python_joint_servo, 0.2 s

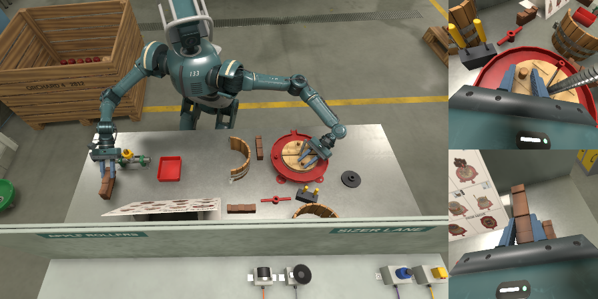R joints 62 33 -53 90 -135 57 24, 662 -120 166, 75 34 -57, 41 -91 0, 30. L joints 107 120 -112 65 144 -82 84, 229 653 101, 70 -48 -53, -56 -83 1, 32. Torso joints 337. Base. Camera 892 594 1116, -48 -26 -84, -41 91 -5
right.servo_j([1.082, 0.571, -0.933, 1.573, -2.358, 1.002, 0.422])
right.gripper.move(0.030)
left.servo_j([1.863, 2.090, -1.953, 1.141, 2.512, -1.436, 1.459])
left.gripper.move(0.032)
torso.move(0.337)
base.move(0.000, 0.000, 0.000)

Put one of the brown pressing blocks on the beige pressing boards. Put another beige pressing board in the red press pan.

right.servo_j([1.081, 0.573, -0.932, 1.575, -2.359, 1.001, 0.423])
right.gripper.move(0.000)
left.servo_j([1.839, 2.095, -1.908, 1.139, 2.508, -1.459, 1.474])
